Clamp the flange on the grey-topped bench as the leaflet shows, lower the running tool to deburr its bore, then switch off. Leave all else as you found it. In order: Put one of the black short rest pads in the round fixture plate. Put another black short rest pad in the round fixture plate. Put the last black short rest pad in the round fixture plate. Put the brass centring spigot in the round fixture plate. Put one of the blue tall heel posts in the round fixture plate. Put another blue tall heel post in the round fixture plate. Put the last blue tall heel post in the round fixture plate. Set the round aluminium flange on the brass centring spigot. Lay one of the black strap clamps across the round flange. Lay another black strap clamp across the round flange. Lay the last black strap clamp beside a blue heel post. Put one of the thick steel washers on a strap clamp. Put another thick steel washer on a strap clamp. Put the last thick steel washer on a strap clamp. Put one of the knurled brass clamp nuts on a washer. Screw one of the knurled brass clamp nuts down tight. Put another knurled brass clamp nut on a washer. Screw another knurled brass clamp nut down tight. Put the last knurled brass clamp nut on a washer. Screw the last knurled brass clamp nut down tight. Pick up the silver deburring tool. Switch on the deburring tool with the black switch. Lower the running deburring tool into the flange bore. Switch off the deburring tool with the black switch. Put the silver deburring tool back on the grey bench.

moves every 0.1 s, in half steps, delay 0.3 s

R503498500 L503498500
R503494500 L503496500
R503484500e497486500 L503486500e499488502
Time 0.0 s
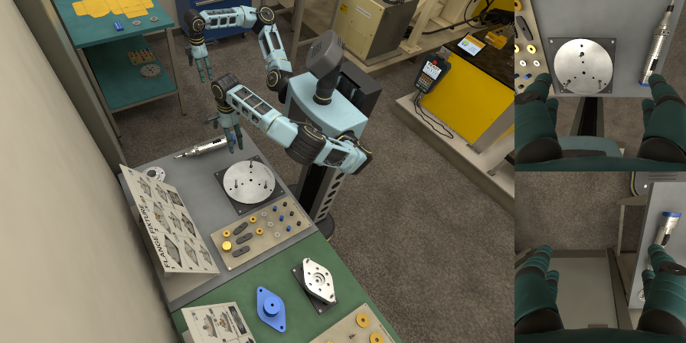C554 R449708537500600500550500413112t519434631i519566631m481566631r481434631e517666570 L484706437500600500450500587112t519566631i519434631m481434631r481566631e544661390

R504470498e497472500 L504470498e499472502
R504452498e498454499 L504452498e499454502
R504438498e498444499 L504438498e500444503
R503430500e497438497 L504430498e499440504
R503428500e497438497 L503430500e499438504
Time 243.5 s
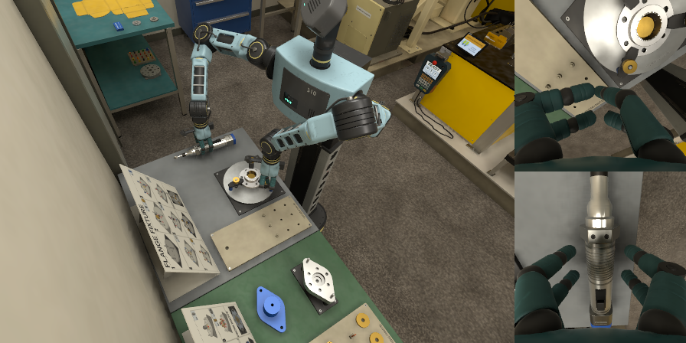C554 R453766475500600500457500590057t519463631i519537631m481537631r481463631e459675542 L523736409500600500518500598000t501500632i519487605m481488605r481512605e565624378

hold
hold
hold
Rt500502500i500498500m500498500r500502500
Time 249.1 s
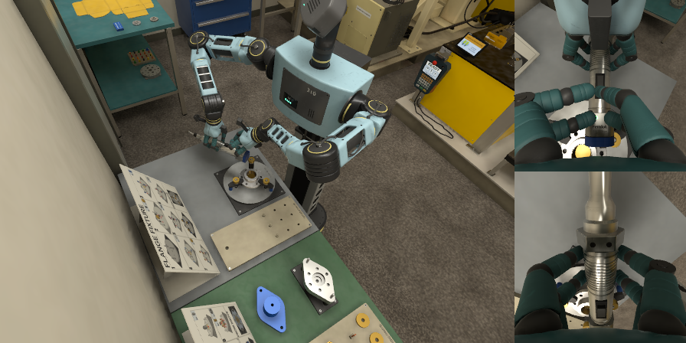C554 R469743460500600500543500590030t519477630i519524631m481524631r481477630e455677534 L489732451435569531543500590000t501500632i519487605m481488605r481512605e552658373

L531490453
L548488423
R508492496498500496500 L562490403e609508424
R519478487492502488500 L571500393e636530418
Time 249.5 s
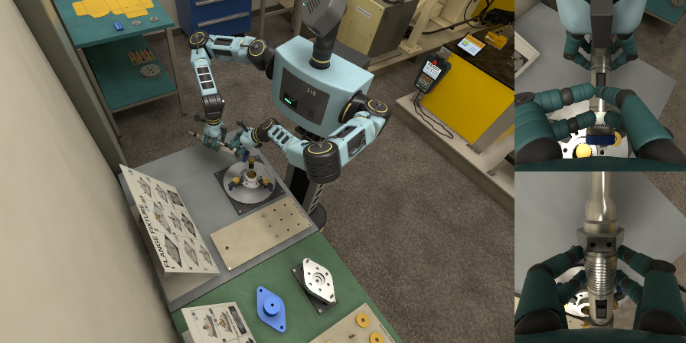C554 R469743460500600500543500590030t519477630i519524631m481524631r481477630e455677534 L490731449435569531543500590000t501500632i519487605m481488605r481512605e555657371

R535462474485504480500 L576510386e658548423
R549448463477508471500 L579522386e670556436
R558440455474510465500 L580530387e678554455
R562436453469510462500 L582534389e677544475
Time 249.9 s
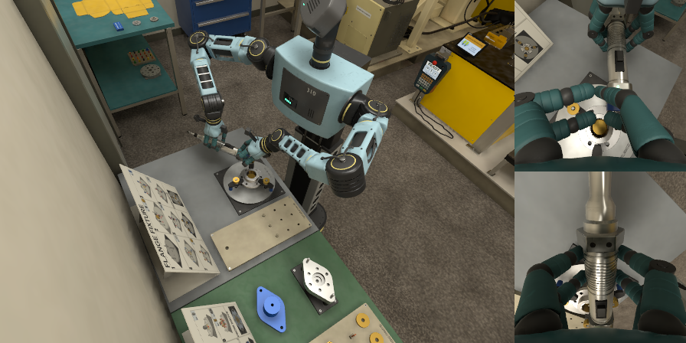C554 R471741459504600498544500590030t519477630i519524631m481524631r481477630e455676534 L499730434435569531543500590000t501500632i519487605m481488605r481512605e573659359

R561434452468510460500 L580536387500498500500e670528493
R558436455468510458500 L579536392e655514507
R557438456468512458500 L574536398e632502516
R552440460468512458500 L564530410e606496520
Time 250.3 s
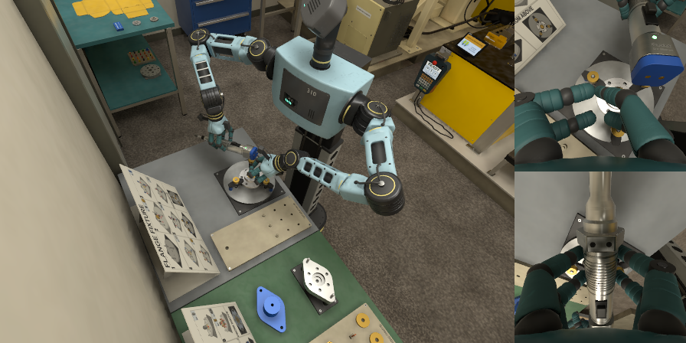C554 R480733451521596483548505587030t519477630i519524631m481524631r481477630e455675536 L511735416435569531543500590000t501500632i519487605m481488605r481512605e600667353

R550442461468512458500 L553524424e578488518
R548446464468512458500 L536516450e547488513
R545448467468512458500 Le525494508
R543450470468512458500
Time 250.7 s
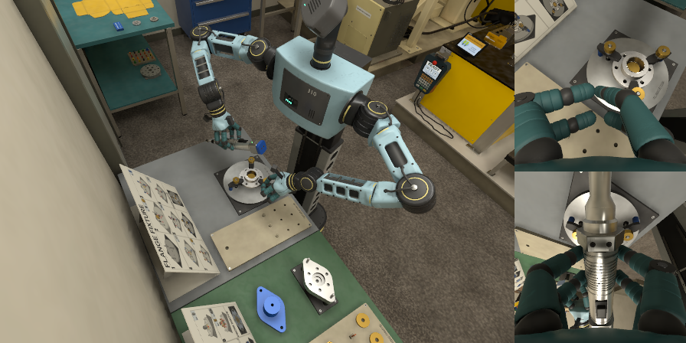C554 R489724445539586467555508583030t519477630i519524631m481524631r481477630e456673538 L521740402435569531542500591000t501500632i519487605m481488605r481512605e619667356

R540454474468512458500
R539456475466512459500
R536460478466512459500
R535464480466512459500
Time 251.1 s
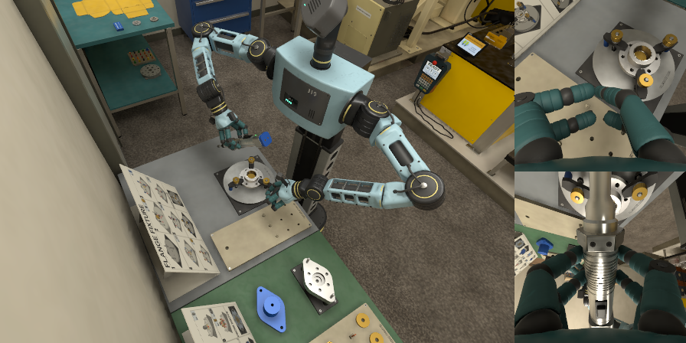C554 R496717439553569452561508579030t519477630i519524631m481524631r481477630e458671542 L524741398435569531542500591000t501500632i519487605m481488605r481512605e622666357

R534468481468512458500
R532474483468512458500
R532478483468512458500
R531488484468512460500
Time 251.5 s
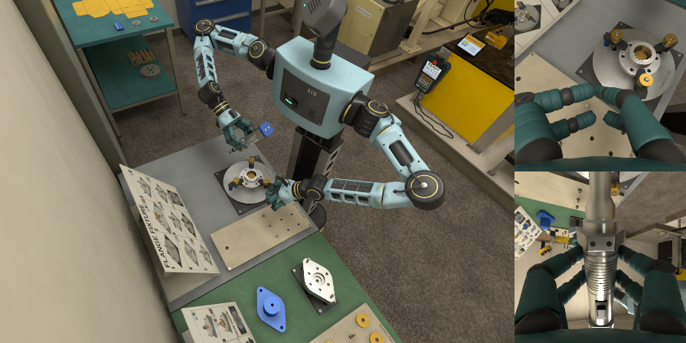C554 R502711435563548438567507574030t519477630i519524631m481524631r481477630e459670544 L524741398435569531542500591000t501500632i519487605m481488605r481512605e622666357

R530500489469512459500
R522522495469512459500
R512544502472512461500
R503562505477512471500
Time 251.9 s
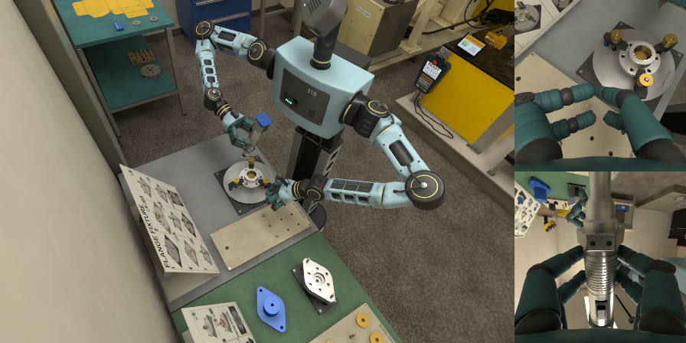C554 R507708432567522429572504569030t519477630i519524631m481524631r481477630e460673544 L524741398435569531542500591000t501500632i519487605m481488605r481512605e622666357

R498568506486508483500
R501552506
R502530504497502497500
Rt500521493i500464481m500464481
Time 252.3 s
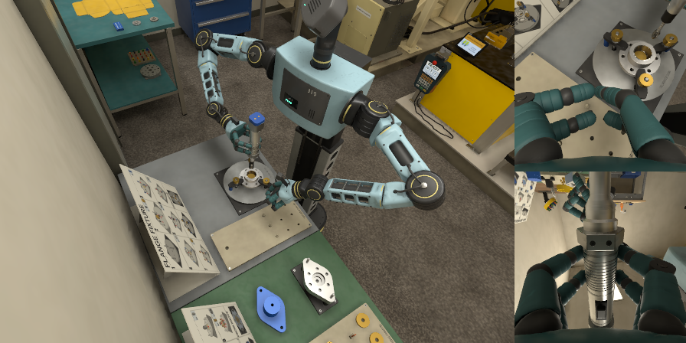C554 R508716432565501424576500565031t519477630i519524631m481524631r481477630e460681542 L524741398435569531542500591000t501500632i519487605m481488605r481512605e622666357

hold
hold
hold
hold
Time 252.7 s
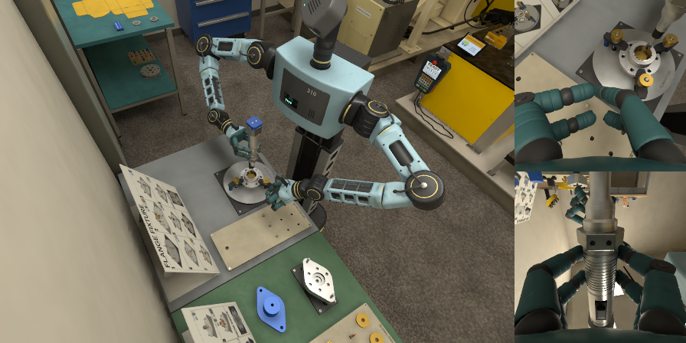C554 R508720433564499423577499564031t519477630i519524631m481524630r481477630e461684542 L524741398435569531542500591000t501500632i519487605m481488605r481512605e622666357

hold
hold
L500500503
hold
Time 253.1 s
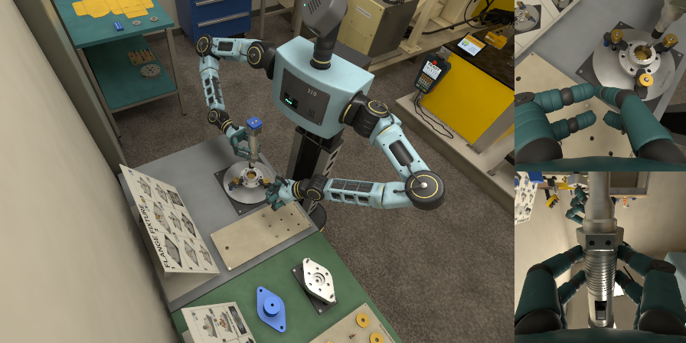C554 R507720433564499423577499564031t519477630i519524631m481524630r481477630e461684542 L524741398435569531542500591000t501500632i519487605m481488605r481512605e622666357

hold
hold
L502498501
hold
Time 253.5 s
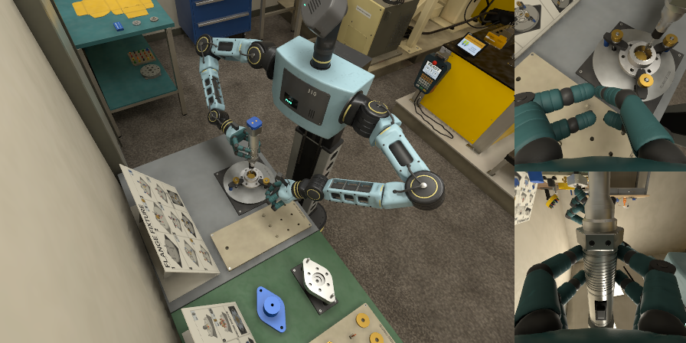C554 R507720433564499423577499564031t519477630i519524631m481524630r481477630e461684542 L523741398435569531542500591000t501500632i519487605m481488605r481512605e622666357

hold
hold
hold
R499504502
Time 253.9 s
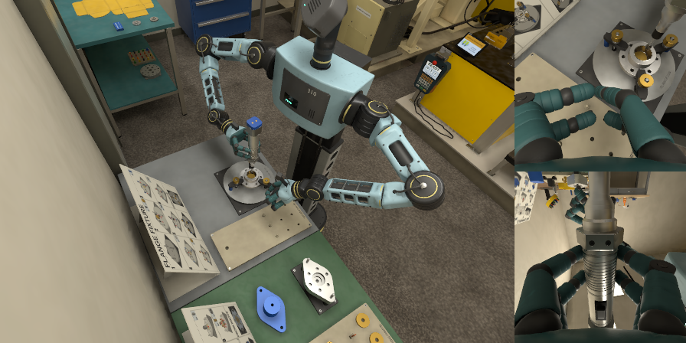C554 R507720433564499423577499564031t519477630i519524631m481524630r481477630e461684542 L523741398435569531542500591000t501500632i519487605m481488605r481512605e622666357

R497512500
R497520500
R500524500
R502520491
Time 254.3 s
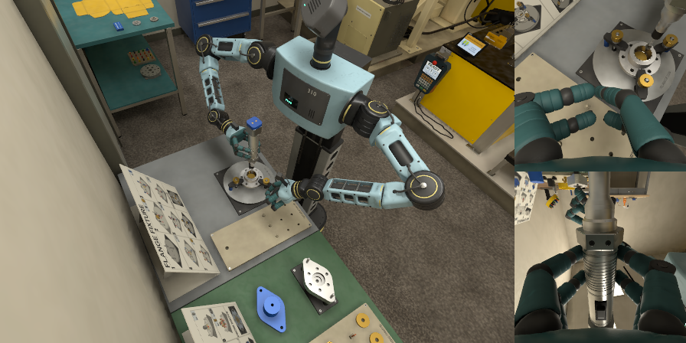C554 R507720433564499423577499564031t519477630i519524631m481524630r481477630e461685541 L523741398435569531542500591000t501500632i519487605m481488605r481512605e622666357

R505514481500500503500
R512506476
R519502477
R523500488
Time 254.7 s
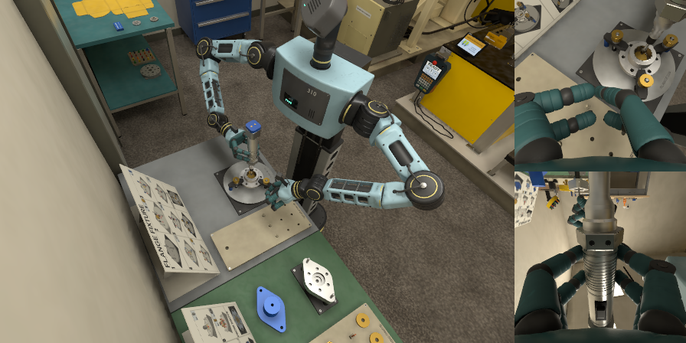C554 R507724431564499423577500564031t519477630i519524631m481524630r481477630e461688540 L523741398435569531542500591000t501500632i519487605m481488605r481512605e622666357

R523498501500500500500
R519496511
R516496516
R514496517
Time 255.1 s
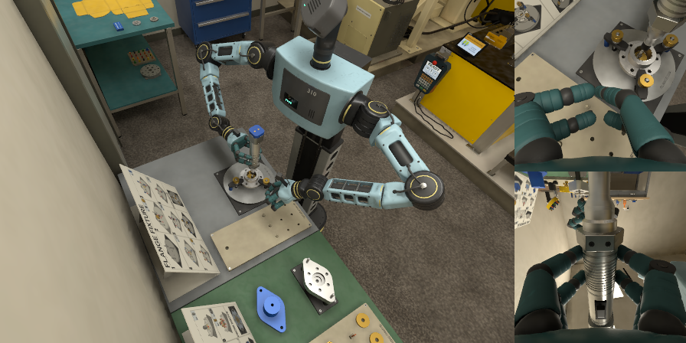C554 R509725429564500423577500564030t519477630i519523630m481524630r481477631e461690538 L523741398435569531542500591000t501500632i519487605m481488605r481512605e622666357

R512496517
R509498520
R505498522
R502498523
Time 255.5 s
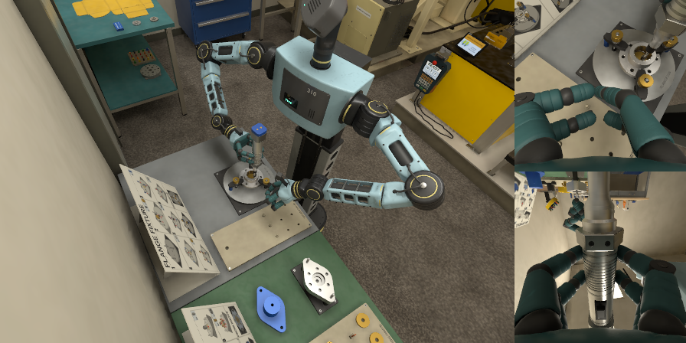C554 R511725431564500423577500564030t519476631i519523630m481524630r481477630e462689540 L523741398435569531542500591000t501500632i519487605m481488605r481512605e622666357

R498496522
R495496519i501466482m501464481r501534483
R492496519
R492496516
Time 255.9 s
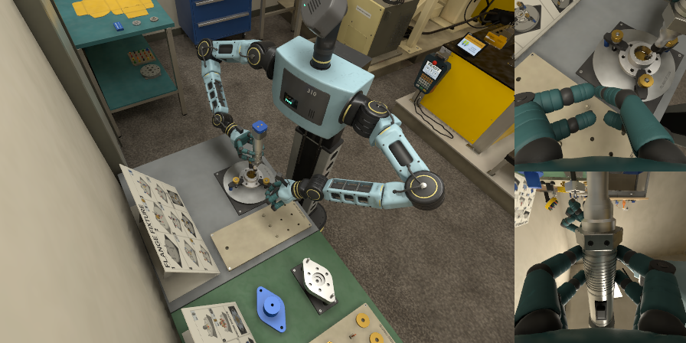C554 R511725434564500423577501564031t519476631i519523630m481524630r481477630e462687542 L523741398435569531542500591000t501500632i519487605m481488605r481512605e622666357

R487498515
R484498513
R484498510
R484498507
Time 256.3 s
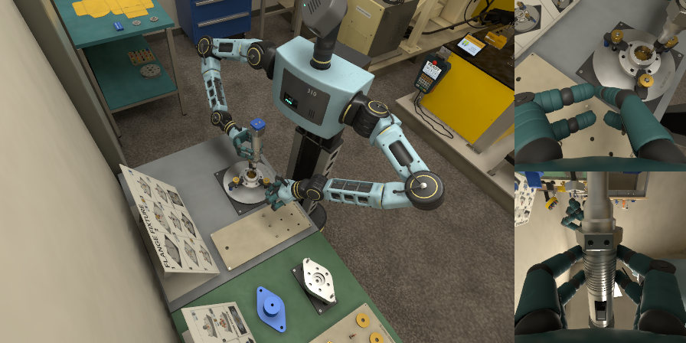C554 R510725436564500423577501564031t519476631i519523630m481523630r481477630e462685543 L523741398435569531542500591000t501500632i519487605m481488605r481512605e622666357

R483498504
R482498500
R481498497
R484496494t499523492i501466482m501465482r501535482
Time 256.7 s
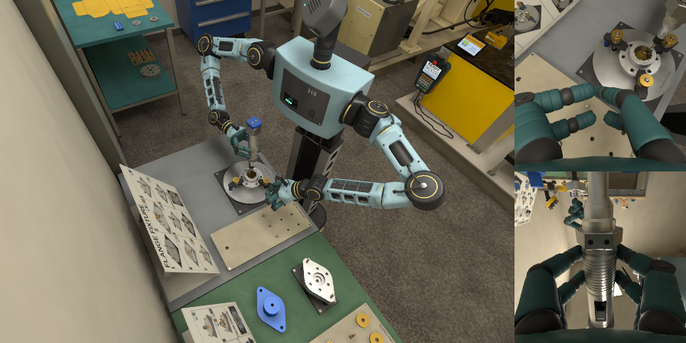C554 R507725437564499423577500564031t519476631i519523630m481523630r481476630e462684543 L523741398435569531542500591000t501500632i519487605m481488605r481512605e622666357

R484496492
R485496490
R487498487
R492498485
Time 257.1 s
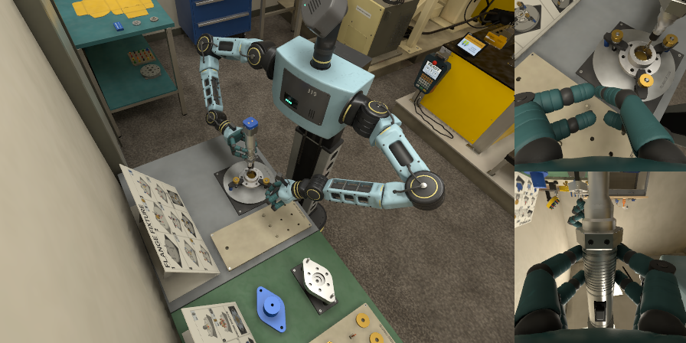C554 R504725436564499423577500564031t518476631i519523630m481523630r481476630e462684543 L523741398435569531542500591000t501500632i519487605m481488605r481512605e622666357

R493498484
R494498482
R497496482
R501496483
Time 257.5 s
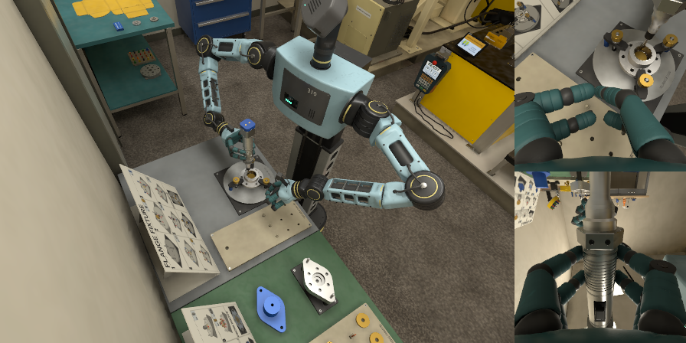C554 R503725434564499423577499564031t518476631i519524630m481523630r481476630e461686541 L523741398435569531542500591000t501500632i519487605m481488605r481512605e622666357

R504496483
R508498484t500521492i501464482m501465482r501535482
R511498483
R513498485
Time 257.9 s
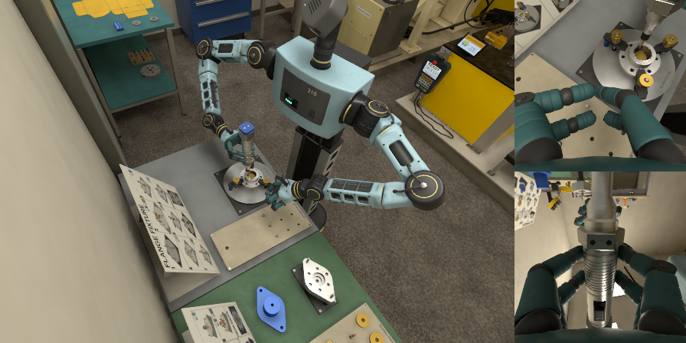C554 R502725431564499423577499564031t518477631i519524630m481523630r481476630e461687540 L523741398435569531542500591000t501500632i519487605m481488605r481512605e622666357

R516496487
R519496490
R522496492
R522496495
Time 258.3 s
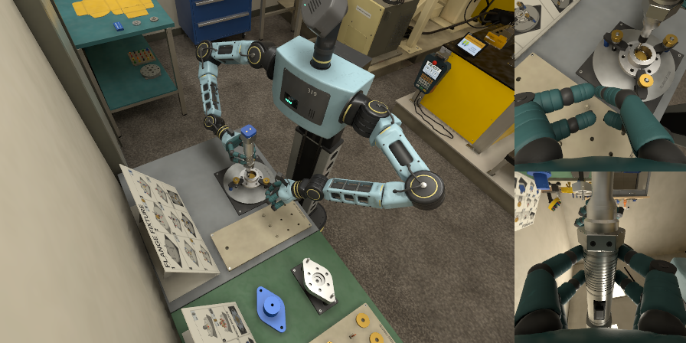C554 R504725429564500423577499564030t519477630i519524630m481523630r481476630e461689538 L523741398435569531542500591000t501500632i519487605m481488605r481512605e622666357

R523496498
R523498501
R522498505
R517496504
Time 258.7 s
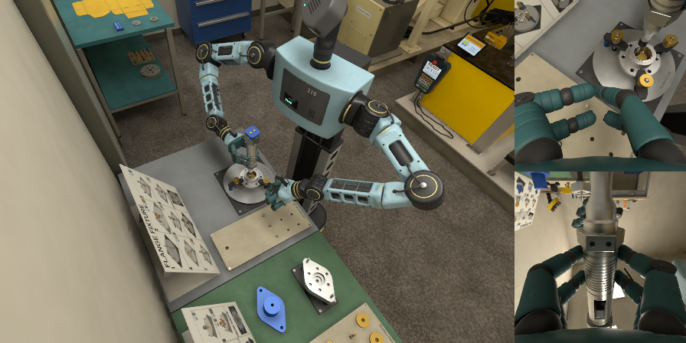C554 R507725428564501423577499564030t519477631i519524630m481523630r481476630e461690538 L523741398435569531542500591000t501500632i519487605m481488605r481512605e622666357

hold
hold
hold
hold
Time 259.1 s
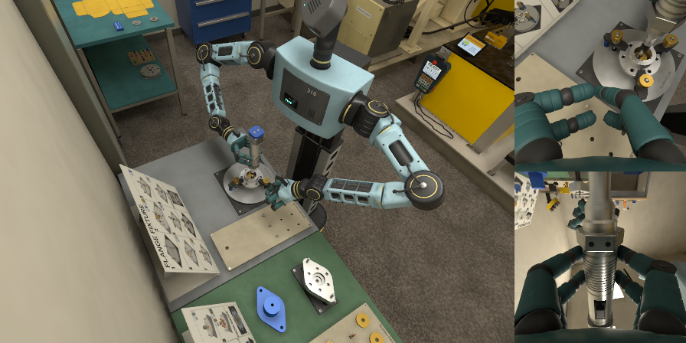C554 R509725428564501423577500564030t519477631i519523630m481523630r481476630e461691538 L523741398435569531542500591000t501500632i519487605m481488605r481512605e622666357

R509498505
R514498509
R515498513
R516496516
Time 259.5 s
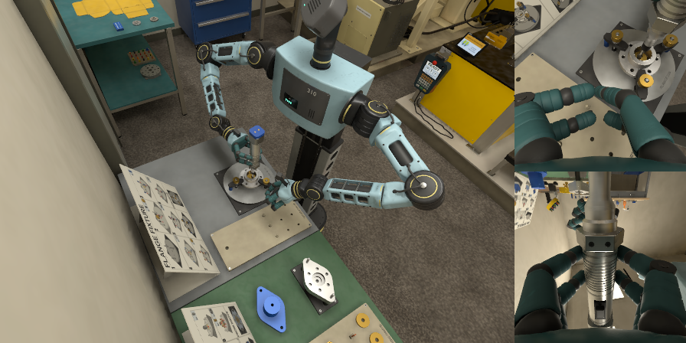C554 R509725428564501423577500564030t519477631i519523630m481523630r481476630e461691538 L523741398435569531542500591000t501500632i519487605m481488605r481512605e622666357

R513496519
R510496519i501466483m501465482r501535482
R509498520
R506496521
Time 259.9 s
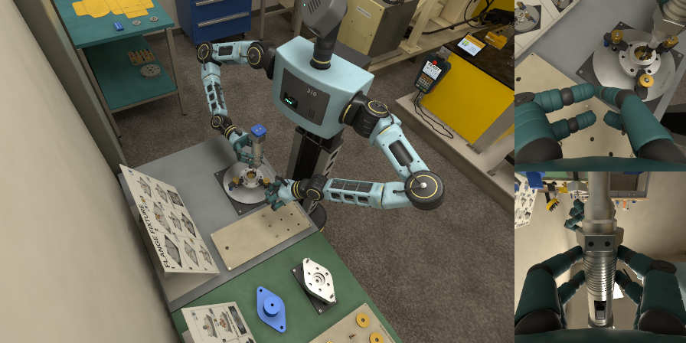C554 R511725430564500423577500564030t519476631i519523630m481523630r481476630e462690540 L523741398435569531542500591000t501500632i519487605m481488605r481512605e622666357

R501496521
R499496520
R495498519
R492498519
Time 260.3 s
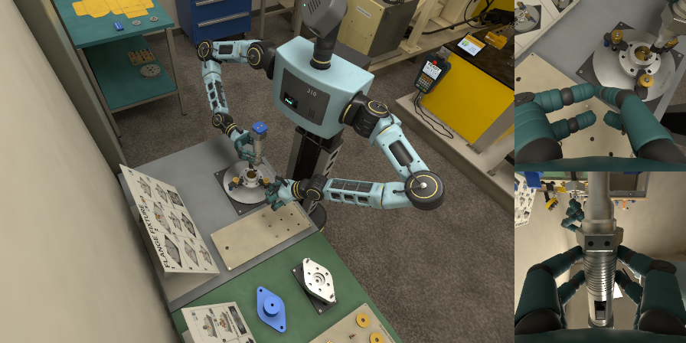C554 R512725433564500423577500564031t518476631i519523630m481523630r481476630e462688541 L523741398435569531542500591000t501500632i519487605m481488605r481512605e622666357

R490496518
R487496515
R487496513
R484498510
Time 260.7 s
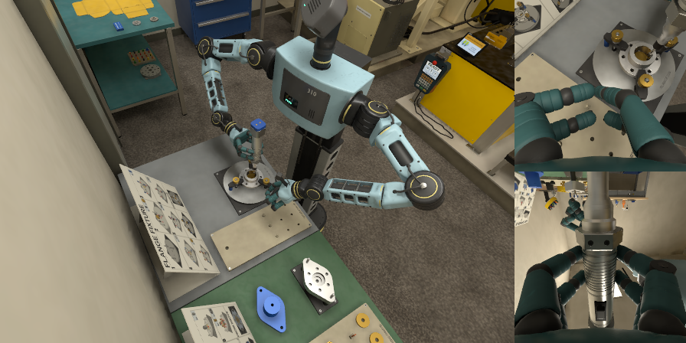C554 R510725436564500423577501564031t518476631i519523630m481523630r481476630e462686543 L523741398435569531542500591000t501500632i519487605m481488605r481512605e622666357

R484498507
R481498505
R482498500
R481498497
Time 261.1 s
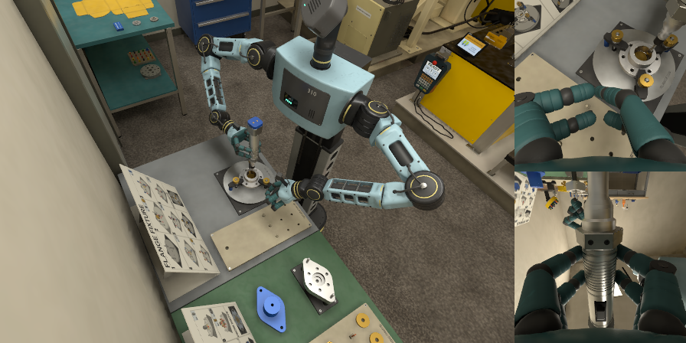C554 R508725437564499423577501564031t518476631i519523630m481523630r481476630e462684544 L523741398435569531542500591000t501500632i519487605m481488605r481512605e622666357

R484498494
R484498492
R485498490
R487496487
